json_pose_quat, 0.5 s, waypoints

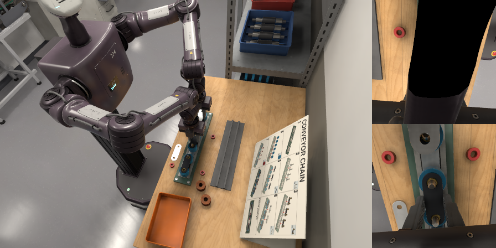R 450 -33 59, 0 0 -100, 100 0 0, 29. L 448 86 90, 0 0 -100, -100 -1 0, 29. Base. Camera 692 -545 944, -28 53 -80, 94 31 -12
{"right": {"position": [0.450, -0.033, 0.059], "rotation": [0.000, 0.706, 0.708, 0.001], "gripper": 0.029}, "left": {"position": [0.448, 0.086, 0.090], "rotation": [0.001, 0.710, -0.704, -0.001], "gripper": 0.029}, "base": [0.000, 0.000, 0.000]}

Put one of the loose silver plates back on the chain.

{"right": {"rotation": [0.000, 0.703, 0.711, 0.000], "gripper": 0.042}, "left": {"gripper": 0.000}}
